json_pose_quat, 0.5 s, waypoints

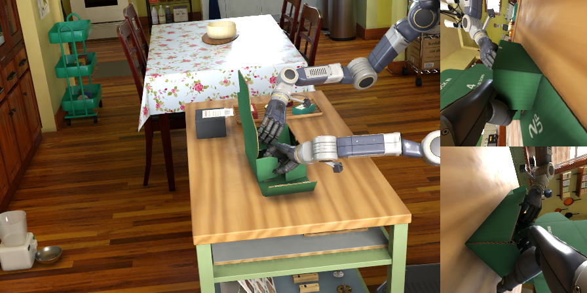R 644 -66 51, 56 12 -82, -10 99 7, 70, tips 15 -13 123, 23 76 126, 4 69 125, -13 69 121, -28 72 109. L 641 136 27, 68 -13 -72, -6 97 -23, 0, tips 20 -56 115, 23 -65 125, 4 -70 125, -12 -71 122, -28 -73 109. Base. Camera 778 1797 866, 1 -91 -40, -100 2 -7
{"right": {"position": [0.644, -0.066, 0.051], "rotation": [0.296, -0.039, 0.953, 0.050], "gripper": 0.070, "thumb": [0.015, -0.013, 0.123], "index": [0.023, 0.076, 0.126], "middle": [0.004, 0.069, 0.125], "ring": [-0.013, 0.069, 0.121], "little": [-0.028, 0.072, 0.109]}, "left": {"position": [0.641, 0.136, 0.027], "rotation": [0.359, -0.069, 0.926, -0.095], "gripper": 0.000, "thumb": [0.020, -0.056, 0.115], "index": [0.023, -0.065, 0.125], "middle": [0.004, -0.070, 0.125], "ring": [-0.012, -0.071, 0.122], "little": [-0.028, -0.073, 0.109]}, "base": [0.000, 0.000, 0.000]}

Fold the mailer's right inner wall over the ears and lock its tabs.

{"right": {"position": [0.646, -0.081, 0.044], "rotation": [0.301, -0.020, 0.946, 0.114], "gripper": 0.067, "thumb": [0.016, -0.012, 0.124], "index": [0.022, 0.071, 0.125], "middle": [0.005, 0.068, 0.125], "ring": [-0.013, 0.069, 0.122]}, "left": {"position": [0.640, 0.134, 0.021], "rotation": [0.365, -0.064, 0.924, -0.094], "thumb": [0.023, -0.070, 0.105], "index": [0.021, -0.045, 0.117], "little": [-0.027, -0.074, 0.109]}}
